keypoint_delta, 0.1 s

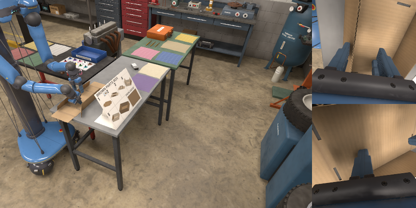R -556 1077 1316, 19 88 44, 33 -48 82, 0. L -588 1022 1407, 11 99 -5, 92 -12 -38, 60. Base. Camera 1093, 4 62 78, 100 -6 0

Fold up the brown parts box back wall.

R499509502495502495498498502 L513508496493501503501498499 B500500500
